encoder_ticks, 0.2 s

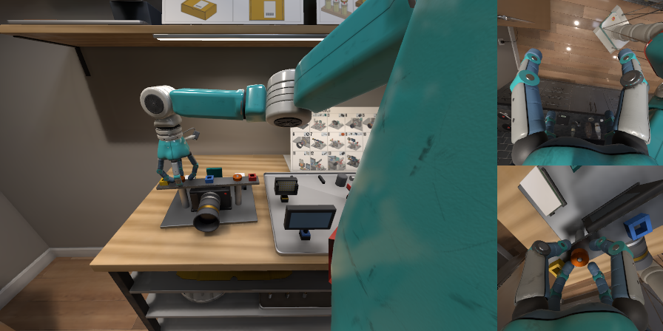R joints 48 39 -42 73 58 -92 -111, 532 -301 122, 1 -1 -100, -79 61 -1, 40, tips 0 -27 124, 26 0 123, 0 26 123, -23 0 122. L joints 157 90 -122 91 -53 115 -63, 323 424 627, 0 0 -100, 0 -100 0, 126, tips 0 73 123, 73 0 123, 0 -73 123, -73 0 123. Torso joints 664. Base. Head -55 28. Camera 128 -75 386, 51 -72 -47, -82 -57 0
2593,2486,1571,2874,2703,1004,783,40,0,-27,124,26,0,123,0,26,123,-23,0,122,3831,3072,662,3082,1450,3362,1333,126,0,73,123,73,0,123,0,-73,123,-73,0,123,664,0,0,2048,1422,2368

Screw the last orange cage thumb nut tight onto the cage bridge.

2609,2508,1524,2879,2743,1035,464,34,0,-22,124,22,0,123,0,22,123,-23,0,124,3831,3072,662,3082,1450,3362,1334,126,0,73,123,73,0,123,0,-73,123,-73,0,123,664,0,0,2048,1422,2368
